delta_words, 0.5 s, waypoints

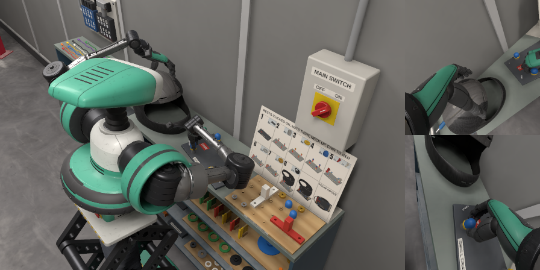R -42 1034 1231, 0 100 0, 8 0 100, 20, tips 13 29 125, 24 66 126, 5 62 125, -11 43 56, -22 42 51. L -185 784 1401, -1 100 0, -86 -1 -51, 96, tips 15 12 123, 21 -106 124, 4 -106 125, -13 -107 122, -28 -104 102. Base. Camera 1095, 0 62 78, 100 0 0

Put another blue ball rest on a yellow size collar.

R left 1 up 2 tipaway 0 open 19t501491499i500508500m501511499r500499505l500498504 L up 1 near 1 tipaway 0 B500500500
